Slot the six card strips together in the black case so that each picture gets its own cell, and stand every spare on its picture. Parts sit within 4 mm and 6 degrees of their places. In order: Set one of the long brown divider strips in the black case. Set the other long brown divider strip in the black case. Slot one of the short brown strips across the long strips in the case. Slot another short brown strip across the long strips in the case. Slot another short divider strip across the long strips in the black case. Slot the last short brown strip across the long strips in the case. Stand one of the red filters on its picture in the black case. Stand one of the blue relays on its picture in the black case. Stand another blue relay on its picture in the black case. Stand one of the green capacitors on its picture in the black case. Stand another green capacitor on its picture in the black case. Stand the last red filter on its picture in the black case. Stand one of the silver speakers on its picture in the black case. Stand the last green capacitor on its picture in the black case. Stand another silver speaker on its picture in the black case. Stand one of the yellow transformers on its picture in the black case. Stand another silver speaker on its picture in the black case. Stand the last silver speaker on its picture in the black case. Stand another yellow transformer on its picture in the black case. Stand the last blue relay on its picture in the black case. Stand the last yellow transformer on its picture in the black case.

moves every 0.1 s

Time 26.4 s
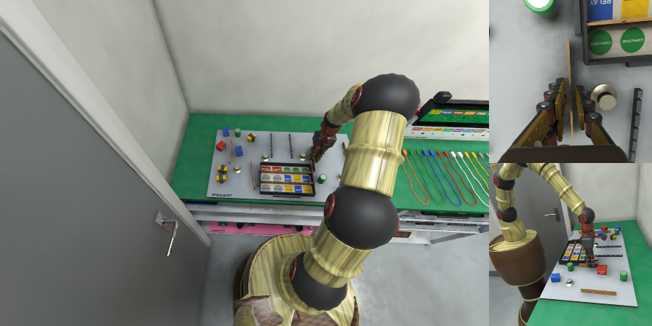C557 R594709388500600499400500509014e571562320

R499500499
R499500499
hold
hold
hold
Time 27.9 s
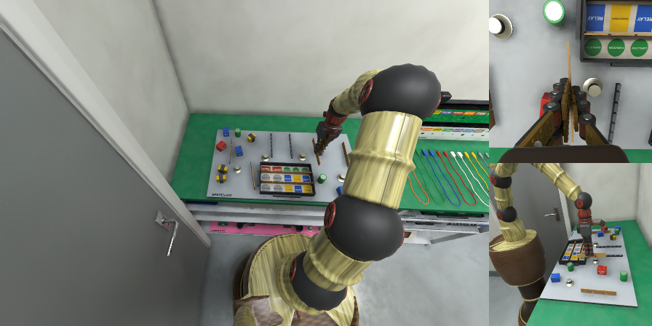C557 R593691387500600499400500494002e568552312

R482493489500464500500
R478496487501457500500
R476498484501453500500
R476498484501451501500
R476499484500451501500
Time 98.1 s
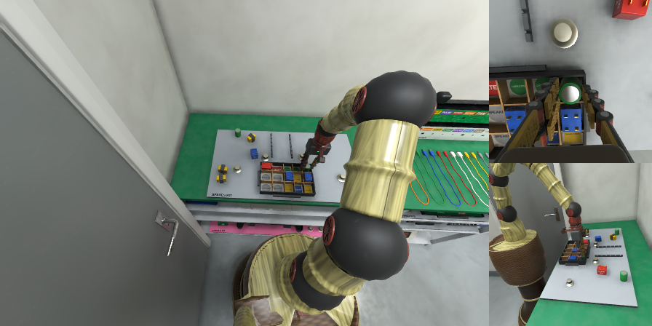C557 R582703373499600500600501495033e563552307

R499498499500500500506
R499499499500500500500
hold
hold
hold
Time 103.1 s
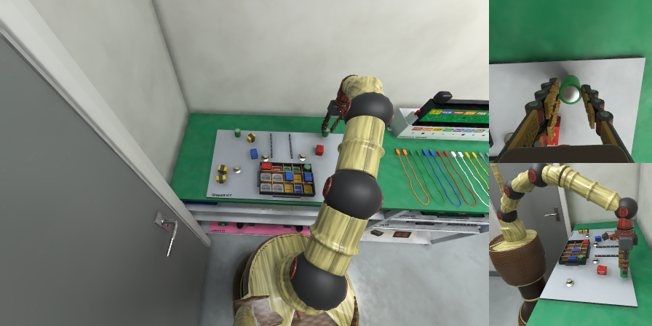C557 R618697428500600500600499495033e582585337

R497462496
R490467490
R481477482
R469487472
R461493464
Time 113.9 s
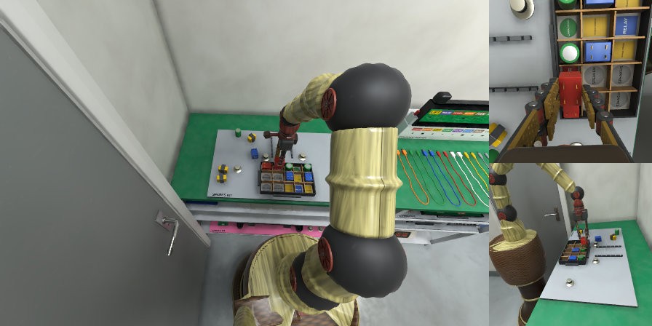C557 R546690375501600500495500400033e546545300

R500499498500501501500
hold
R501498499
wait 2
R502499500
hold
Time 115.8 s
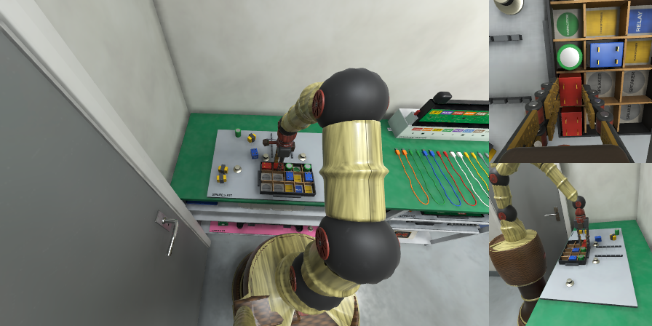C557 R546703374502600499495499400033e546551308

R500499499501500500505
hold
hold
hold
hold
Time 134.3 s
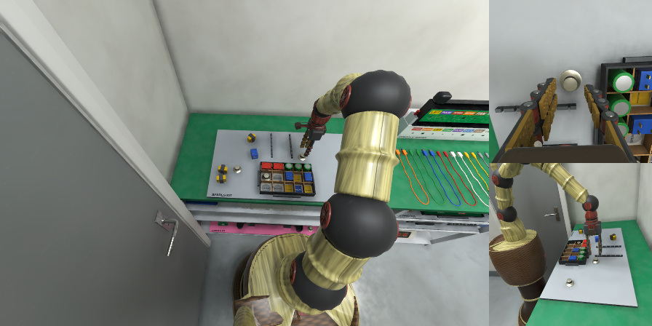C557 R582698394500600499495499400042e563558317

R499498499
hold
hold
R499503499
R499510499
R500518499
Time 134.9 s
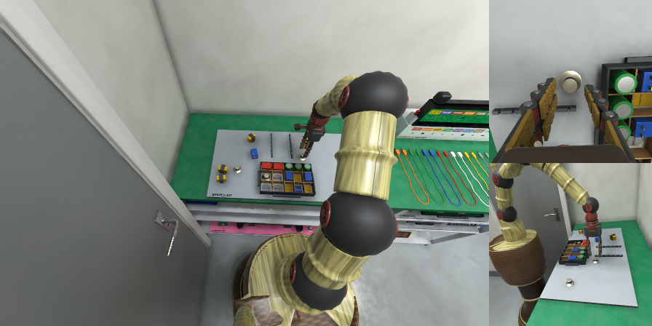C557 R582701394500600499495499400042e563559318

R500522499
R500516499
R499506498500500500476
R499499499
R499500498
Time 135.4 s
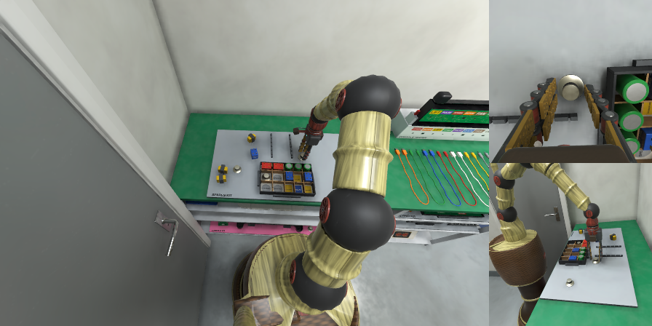C557 R582707394500600499495499400041e564563321

hold
hold
hold
hold
hold
R499498499501500500493
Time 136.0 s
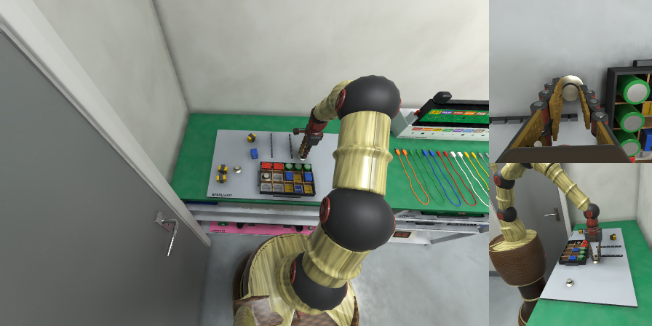C557 R582708394500600499495499400024e564563321

R499498499501500500504
hold
hold
R500495499
R500490498
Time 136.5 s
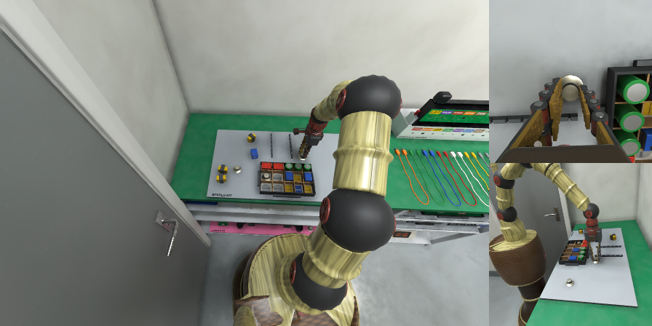C557 R582707394500600500495500400024e564563321

R499479498
R499468498
R498461498
R495461495
R486471487
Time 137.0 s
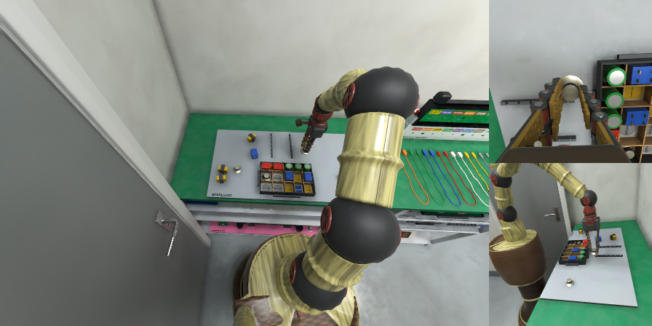C557 R580690393500600500495500400024e562554313

R475482478
R462494466
R454500459
R451505455
R452508456
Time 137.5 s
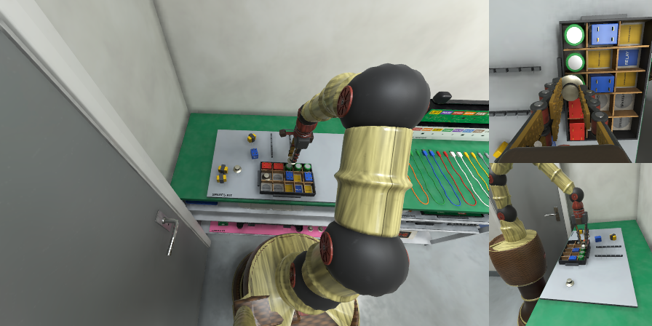C557 R559689374501600501495501400024e553545301

R456509460
R463508466
R476505477
R488502488
R496500496
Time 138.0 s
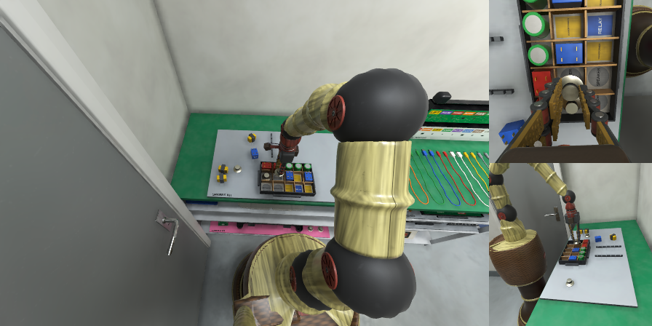C557 R545693362501600500495500400024e546543294

hold
hold
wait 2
R501498499
R502498499
hold
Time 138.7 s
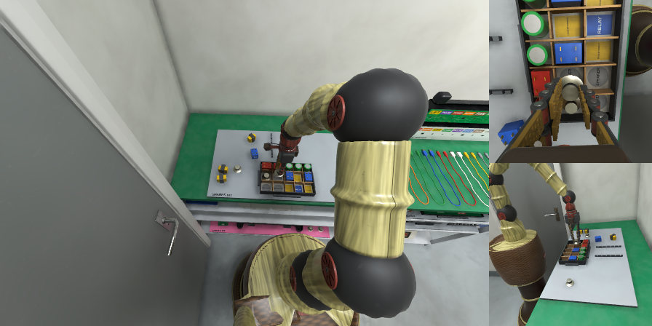C557 R545693362500600500495500400024e546543293

hold
hold
R501503499
R501509499500500499500
R501518500
R501525500
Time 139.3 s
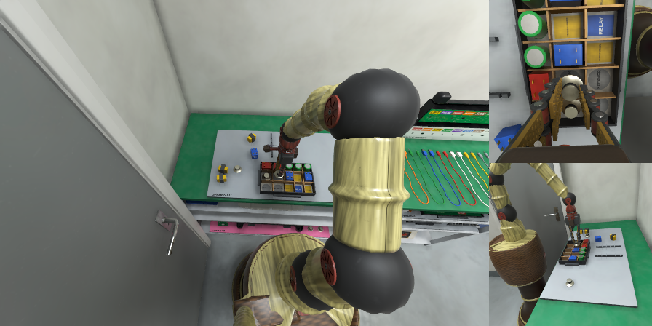C557 R545697362501600499495500400024e546545297

R501524500
R501518500
R501509499
R501502498500500500510
R501498499500500500504
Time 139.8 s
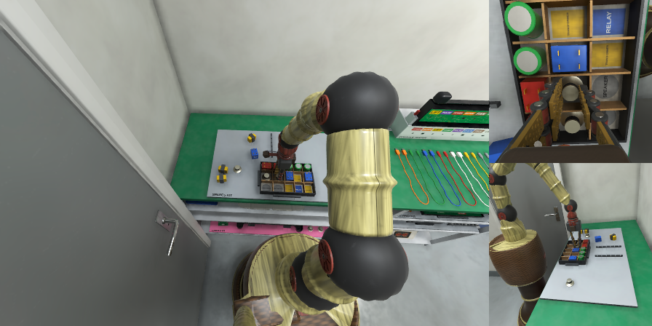C557 R545706361501600499495499400024e546549302

R500499499
hold
hold
hold
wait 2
R501495499
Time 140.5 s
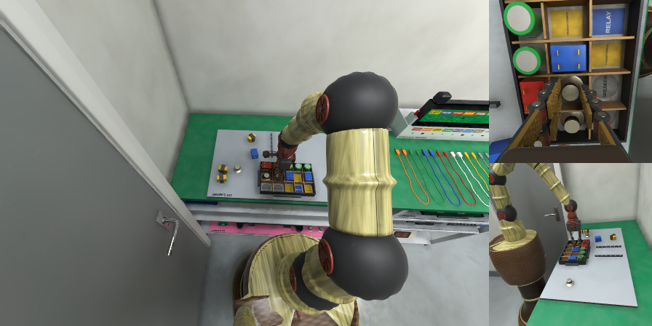C557 R545706362501600499495499400028e546549303

R501491499
R501481499
R499473501500499500525
R495471509500497500500
R490475519500494500500
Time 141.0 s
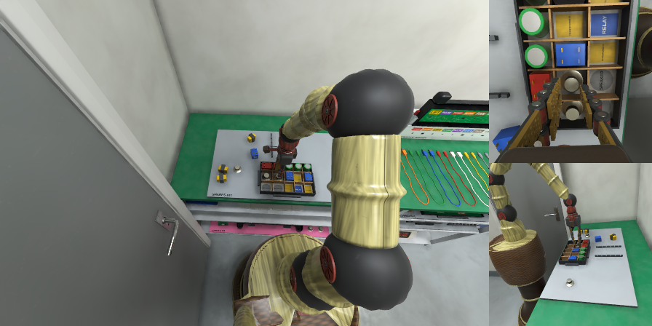C557 R544696363501600500497500400028e545545297

R483483534500489500500
R477492546499485500500
R473497554499483501500
R472499556500482501500
R472500556501482501500
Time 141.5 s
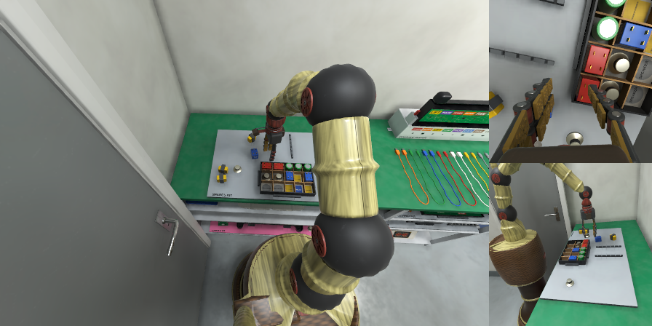C557 R532693387501600498523498403053e540551310

R471502556501482501500
R471505556501482501500
R472508555502482501500
R476508550502484501500
R480507542501487501500
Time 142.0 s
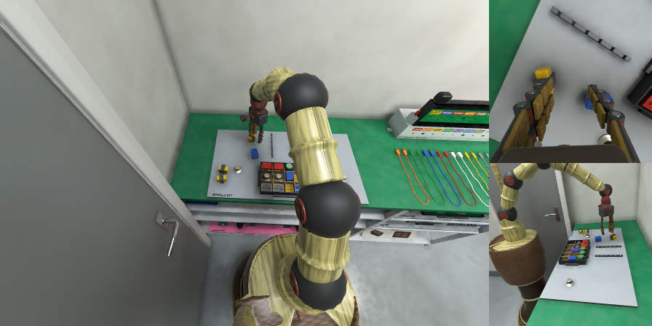C557 R518697417501600499553498415053e533568330

R487504527501491501500
R494501513502495500500
R499498503
hold
hold
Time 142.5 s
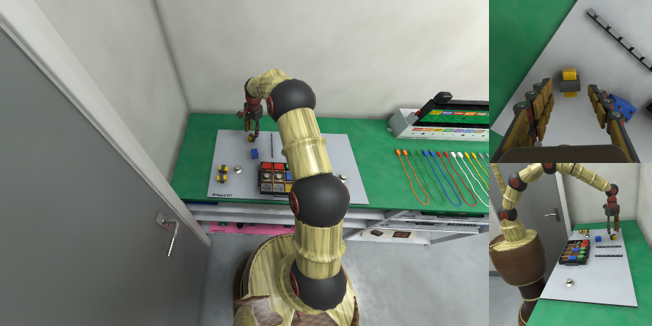C557 R514698425501600500561499420053e530574334

R501499500
hold
hold
R501501499
R502505499500499501500
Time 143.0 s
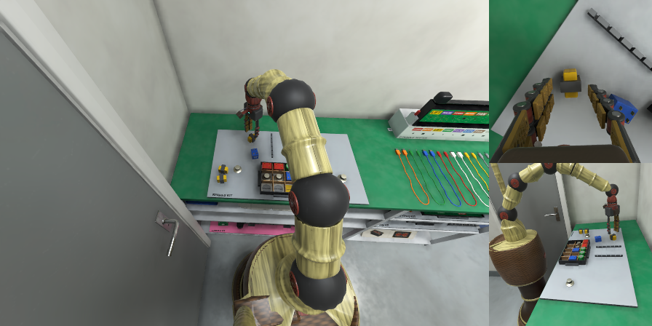C557 R513699425501600500560499420053e530574335

R502511500
R501514500500499500500
R501510499
R501502499500500500476
R501499499
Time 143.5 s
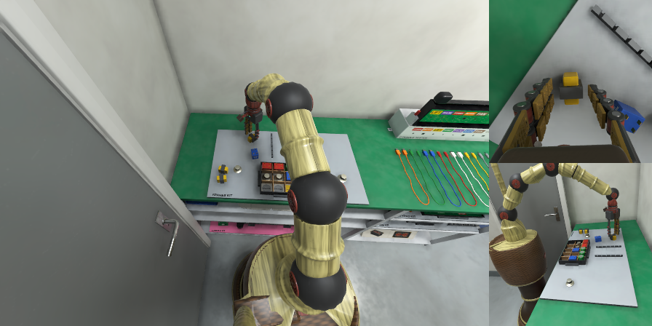C557 R514704425501600499561499421053e530577336

R501500499
R501500499
hold
hold
hold
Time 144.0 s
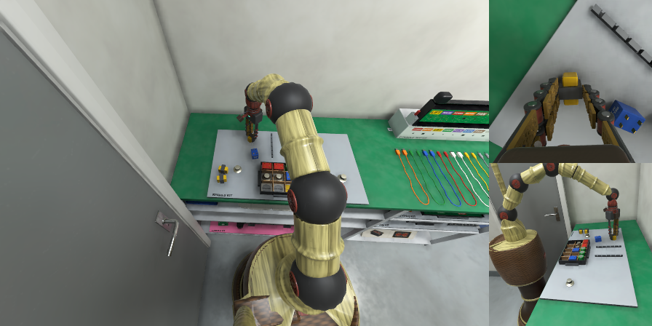C557 R514705425501600499561499421035e530578337

hold
R501498499500500500493
R501498499500500500504
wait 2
R501495499
R501491499
R501479499
R501468498
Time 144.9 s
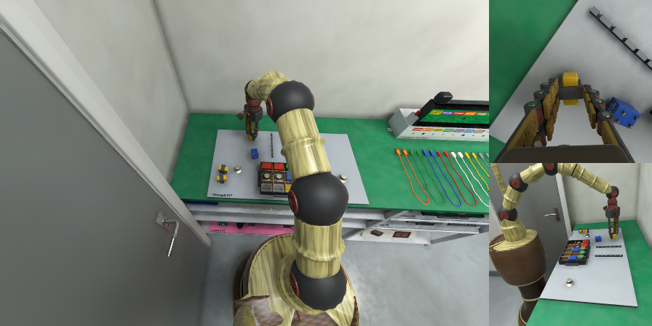C557 R514700425501600500561499421035e530576335

R502459497
R505460494500498500500
R514468485500495500500
R523481474500493500500
R533491462500489500500
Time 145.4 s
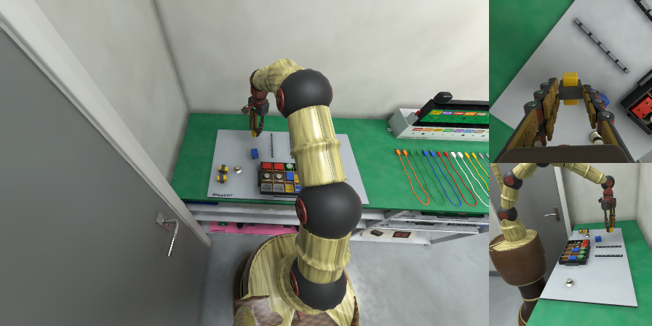C557 R520685417501600501568500426035e534563326

R540495454499486500500
R543498450499485500500
R543498450499485500500
R543499449499485500500
R543499449499485499500
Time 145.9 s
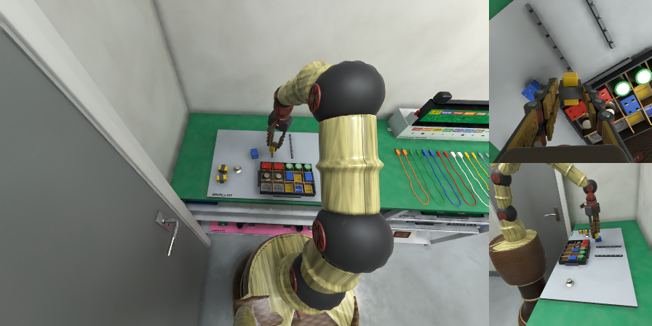C557 R542684391500600501585501448035e544549309

R543499450499485499500
R542499450499485499500
R542501449499485499500
R543503449499485499500
R543505450499485499500
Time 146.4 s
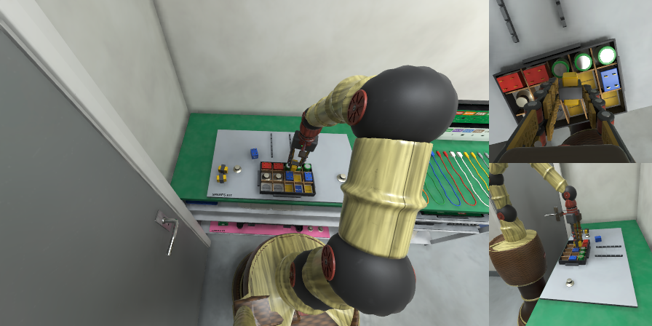C557 R564686365500600501597500474035e552541292

R542507451499485499500
R538508455499486499500
R532507462499488499500
R521504475499492499500
R511501487
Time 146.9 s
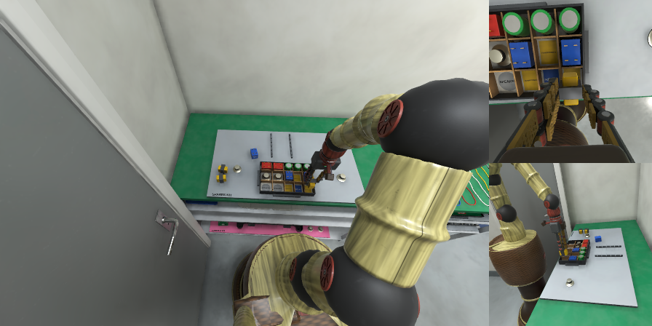C557 R580689346500600500600500494035e558539283

R504499495499499499500
hold
hold
hold
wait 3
R499499499
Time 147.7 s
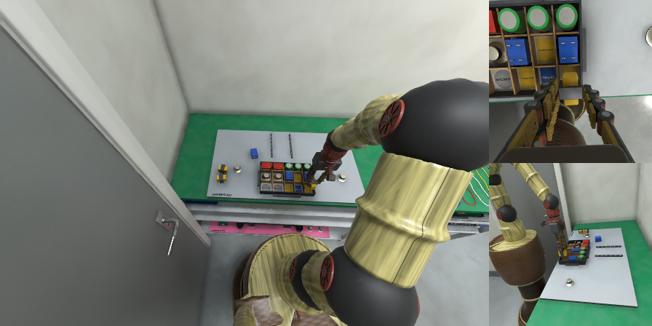C557 R581690345500600499600500494035e558539282

hold
R499498499
hold
hold
R500502499
R500508499500499500500
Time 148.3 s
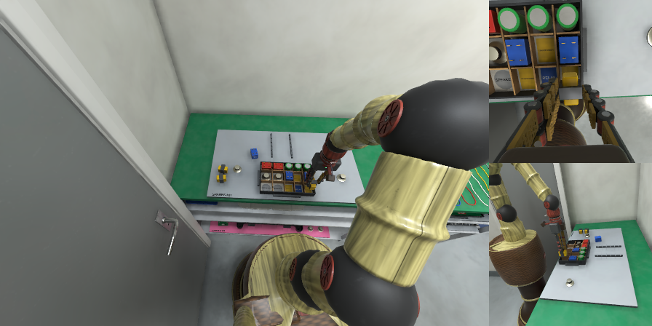C557 R580691346500600499600500495035e558539283

R500518500
R500524500
R500523499
R500517498
R500508499
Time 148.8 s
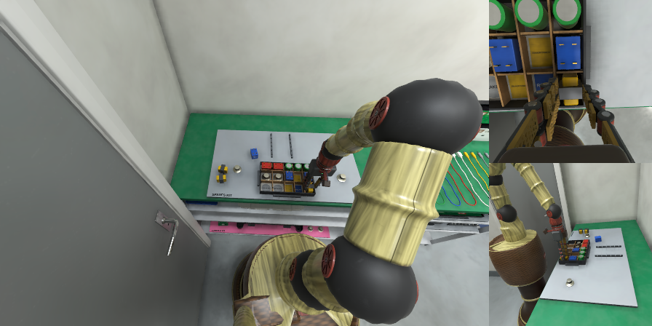C557 R580702345500600499600500495035e561545290

R499503498500500500510
R499499499500500500505
hold
hold
R500499499
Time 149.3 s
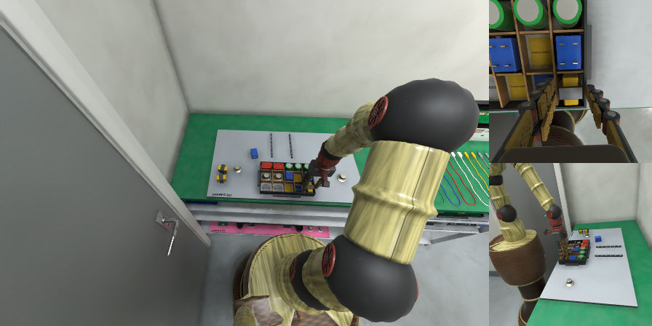C557 R580703346500600499600500495045e561545292

hold
hold
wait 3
R499496499
R500491499500500500503
R502483500
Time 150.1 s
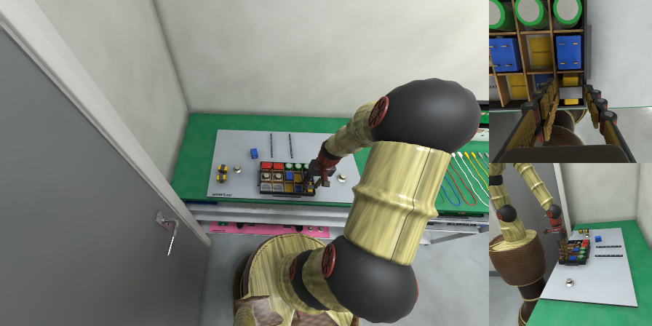C557 R580701345500600499600500495040e561544291

R506477501
R518479505
R532484511
R547493517
R556500520
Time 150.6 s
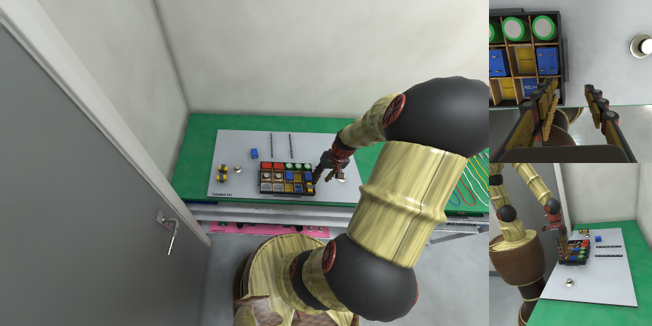C557 R594693351500600499600500495043e566543290

R560506520
R560507520
R554506518501501499500
R544505514
R528503509
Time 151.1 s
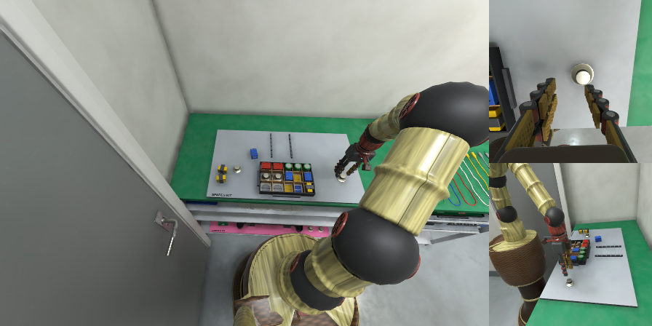C557 R622697360499600499600501494043e581552299

R513501504
R504499501
hold
hold
hold
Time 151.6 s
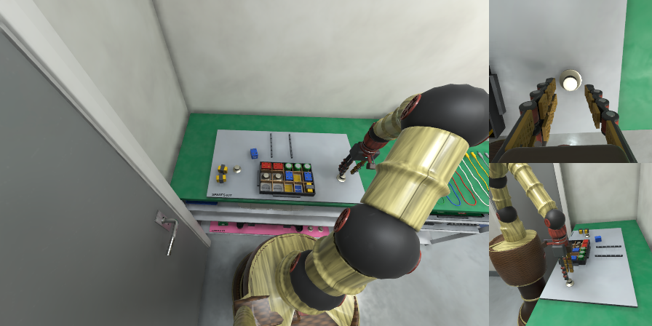C557 R626698362500600499600500494043e583554301

hold
hold
R498498498
hold
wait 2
R499504499
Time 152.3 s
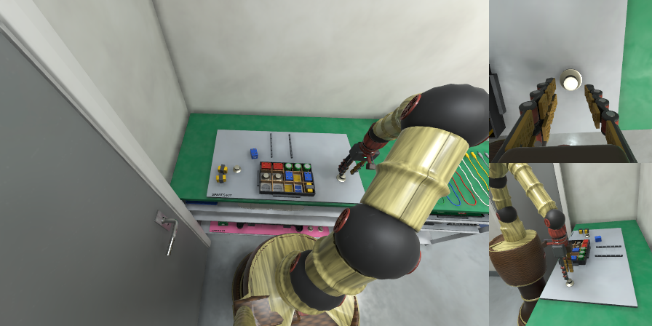C557 R626698362500600499600500494043e583554301

R499510499
R500518499
R500521500
R499515499
R499506499501500500475
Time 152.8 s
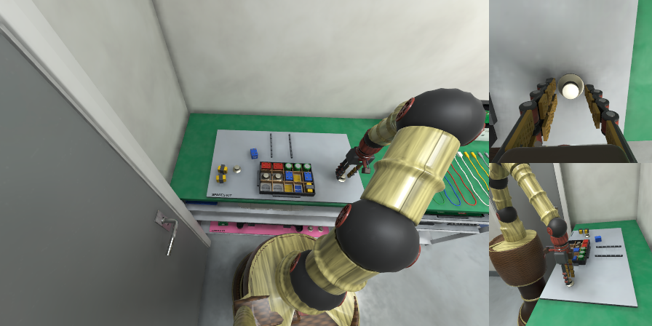C557 R626707362499600499600501494043e585558304

R500500499
R499500498
hold
hold
hold
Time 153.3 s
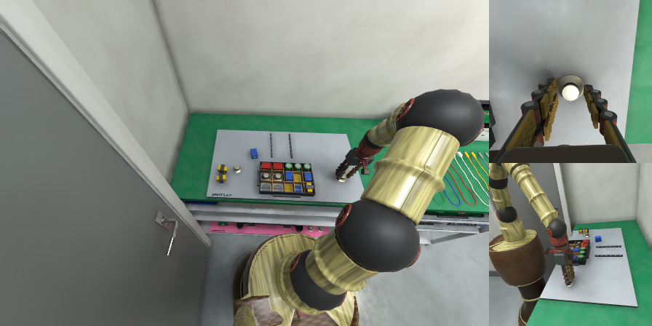C557 R626708362499600500600501494037e586559305

hold
hold
hold
R500495499
R500491499500500500493
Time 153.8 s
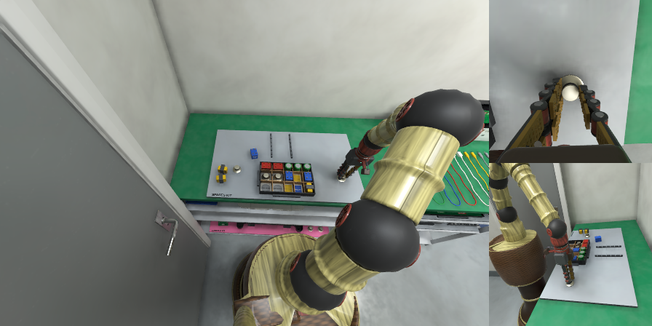C557 R626708362499600500600501494024e586559304

R499481499500500499504
R498472498
R497464498500500500500
R495462498
R486469497
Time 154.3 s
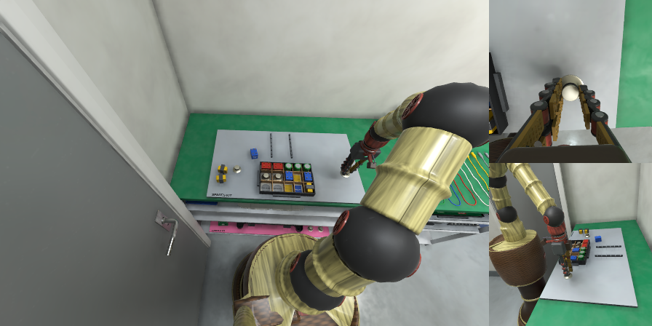C557 R625693362500600500600500494024e581551298

R473479495
R457489492
R446495489
R440499488
R438499488
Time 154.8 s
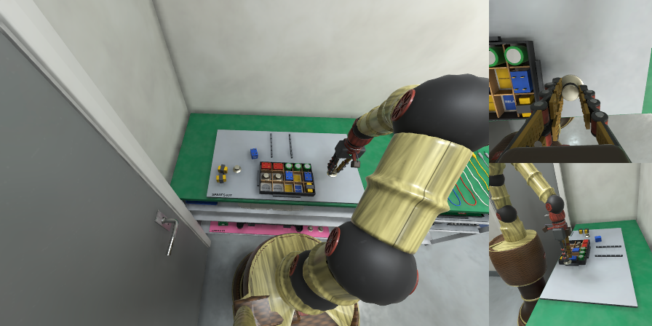C557 R603688358501600500600499494024e568543291

R438499488
R439500487
R439502487
R438504488
R438506489
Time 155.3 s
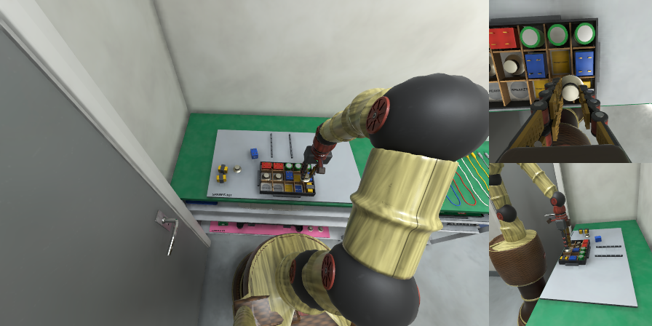C557 R570689352501600500600499494024e554539285

R440508488500499502500
R447508489
R456506491
R472503494
R486501497
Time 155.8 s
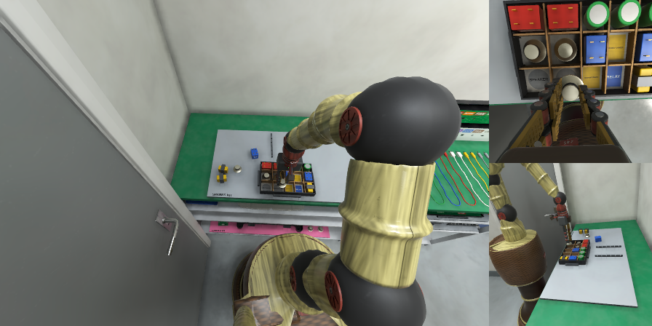C557 R545693347501600500600499495024e546539284

hold
R500499500
hold
hold
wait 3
R502498499
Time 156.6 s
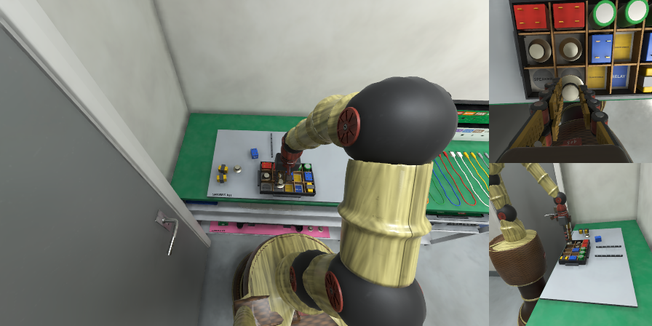C557 R544693347500600500600500495024e546539284

hold
hold
hold
R501503499
R501509499
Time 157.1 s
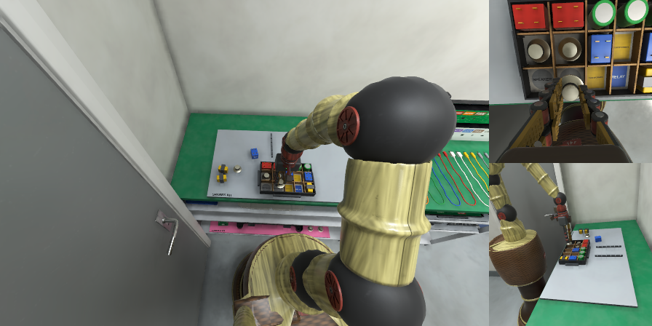C557 R544694347500600500600500495024e546540285

R501518500
R501525500
R501525499
R501518499500500500500
R501508499
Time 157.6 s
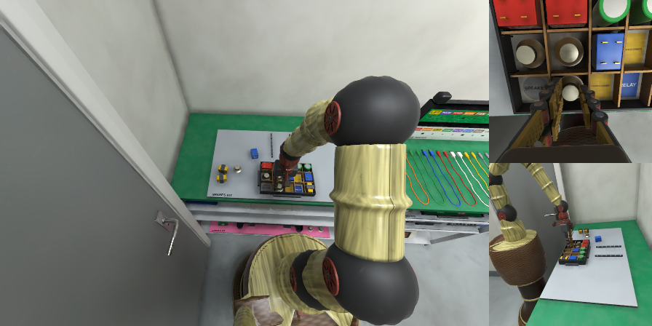C557 R544706347500600499600500495024e546545293

R500502499500500500510
R500500498500500500504
hold
hold
hold
